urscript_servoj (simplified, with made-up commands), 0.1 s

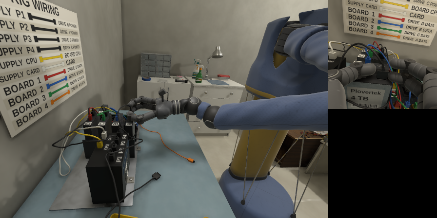R joints 81 15 128 121 -40 -42 22, 245 -991 974, -1 -99 -13, -99 -1 10, 25, tips 0 -24 159, 15 23 160, -15 23 160. Torso joints 683. Base. Camera 787 -902 1231, -91 9 -41, 7 100 7
servoj([1.4094, 0.2631, 2.2254, 2.1174, -0.7032, -0.7258, 0.3862])
rq_move(213)
set_thumb([0.000, -0.024, 0.159])
set_index([0.015, 0.023, 0.160])
set_middle([-0.015, 0.023, 0.160])
set_torso([0.683])
set_base([0.000, 0.000, 0.0000])

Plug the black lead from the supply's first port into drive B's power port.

servoj([1.4061, 0.2637, 2.2223, 2.1211, -0.7059, -0.7389, 0.3914])
rq_move(214)
set_base([0.000, 0.000, -0.0002])
